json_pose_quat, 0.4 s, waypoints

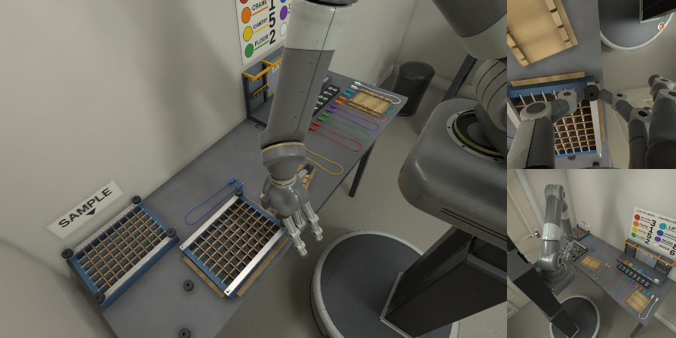R 363 248 885, -5 1 -100, -97 23 5, 22, tips 0 -24 176, 30 99 175, 0 22 178, -30 103 173. Base. Camera 165 565 1556, 43 -47 -77, -79 -61 -7
{"arm": {"position": [0.363, 0.248, 0.885], "rotation": [0.015, 0.619, -0.785, -0.019], "gripper": 0.022, "thumb": [0.000, -0.024, 0.176], "index": [0.030, 0.099, 0.175], "middle": [0.000, 0.022, 0.178], "ring": [-0.030, 0.103, 0.173]}, "base": [0.000, 0.000, 0.000]}

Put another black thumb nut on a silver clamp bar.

{"arm": {"position": [0.362, 0.248, 0.882], "gripper": 0.008, "thumb": [0.000, -0.012, 0.172], "index": [0.030, 0.098, 0.175], "middle": [0.000, 0.004, 0.172], "ring": [-0.030, 0.108, 0.170]}}
